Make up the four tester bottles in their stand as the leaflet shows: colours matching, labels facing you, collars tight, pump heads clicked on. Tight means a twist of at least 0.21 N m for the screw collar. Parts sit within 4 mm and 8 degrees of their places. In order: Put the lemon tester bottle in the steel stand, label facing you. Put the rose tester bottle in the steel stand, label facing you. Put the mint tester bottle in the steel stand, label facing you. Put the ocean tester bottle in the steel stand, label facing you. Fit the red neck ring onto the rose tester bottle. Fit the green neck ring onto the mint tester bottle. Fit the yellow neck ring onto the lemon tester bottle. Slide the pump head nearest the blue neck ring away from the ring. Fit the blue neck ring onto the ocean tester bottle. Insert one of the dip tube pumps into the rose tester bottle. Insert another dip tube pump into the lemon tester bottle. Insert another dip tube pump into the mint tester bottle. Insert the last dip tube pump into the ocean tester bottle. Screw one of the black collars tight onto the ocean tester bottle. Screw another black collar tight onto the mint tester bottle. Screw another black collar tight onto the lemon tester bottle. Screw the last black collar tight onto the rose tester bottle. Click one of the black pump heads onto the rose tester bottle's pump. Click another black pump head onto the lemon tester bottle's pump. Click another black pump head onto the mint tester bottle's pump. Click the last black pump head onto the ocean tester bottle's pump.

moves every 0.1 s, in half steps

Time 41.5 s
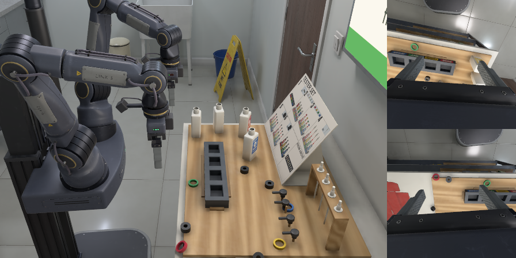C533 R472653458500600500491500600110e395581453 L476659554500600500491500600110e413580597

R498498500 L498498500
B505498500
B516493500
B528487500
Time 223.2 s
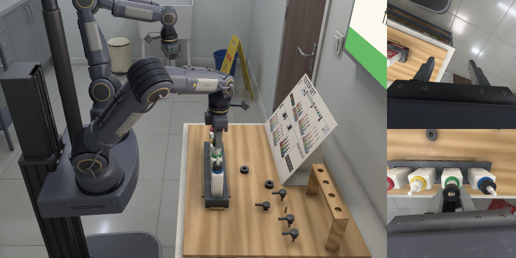C533 R517683512500600500509500400032e470596456 L471657612500600500468500595067e395583604

R498524498
R498514498
R498512498
R498512498
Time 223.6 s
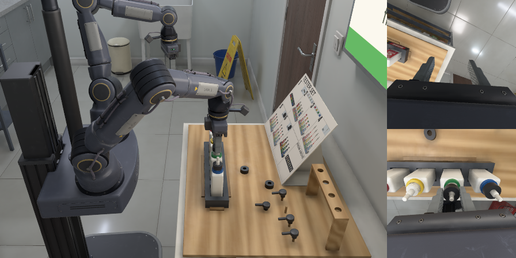C533 R517688512500600500509500400032e471597457 L471657612500600500468500595067e395583604

hold
hold
R500498500
R498490500
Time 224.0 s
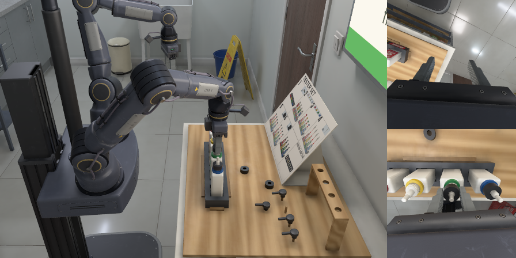C533 R517688512500600500509500400032e472597457 L471658612500600500468500595067e395583604

R498482498
R498478498
hold
R498494500
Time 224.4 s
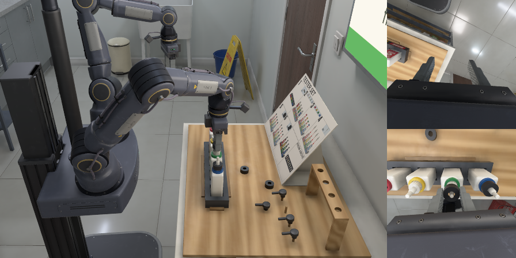C533 R517685512500600500509500400032e470596456 L471657612500600500468500595067e395583604

hold
R498498498
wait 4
R498500498
R497504497
R498510498
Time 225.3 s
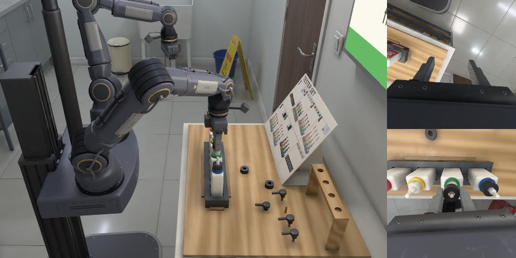C533 R517685512500600500509500400032e470596456 L471657612500600500468500595067e395583604

R498512498
R498512500
R498510498
R498510498
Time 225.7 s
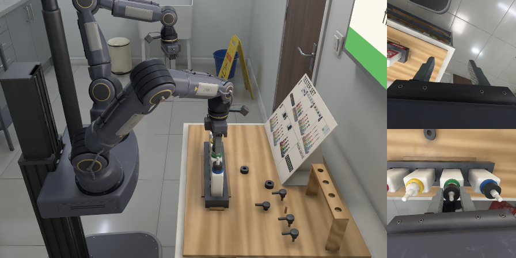C533 R517688512500600500509500400032e471597457 L471657612500600500468500595067e395583604

R498506498
hold
hold
R498500500500528500500
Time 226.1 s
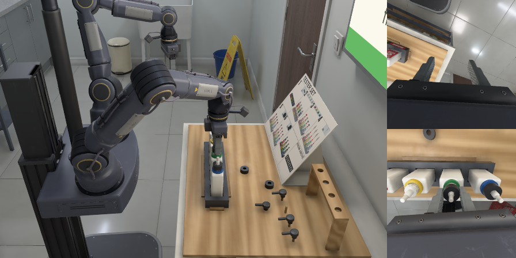C533 R517688512500600500509500400032e472597457 L471657612500600500468500595067e395583604

R498500500500558500500
R498500498500588500500
R498500498500608500500
R498500500500620500500
